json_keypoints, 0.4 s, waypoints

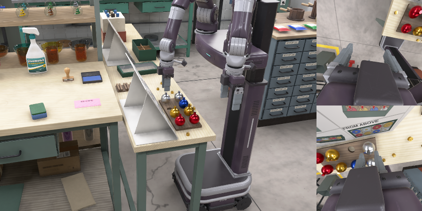R 374 81 99, -1 -1 -100, 0 -100 1, 30. L 239 500 225, 0 0 -100, 0 -100 0, 94. Base. Camera 834 1522 841, -24 -84 -49, -96 27 2
{"right": {"points": [374.7, 82.9, 218.7, 374.1, 106.5, 98.4, 373.9, 56.4, 99.0]}, "left": {"points": [239.3, 500.4, 344.7, 239.1, 443.2, 224.8, 239.1, 557.2, 224.6]}, "base": [0.0, 0.0, 0.000]}

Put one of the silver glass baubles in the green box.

{"right": {"points": [373.8, 94.9, 216.7, 373.4, 119.2, 96.5, 373.3, 69.0, 96.9]}, "left": {"points": [239.3, 499.2, 345.2, 239.2, 442.0, 225.3, 239.2, 556.0, 225.2]}, "base": [0.0, -0.4, 0.000]}
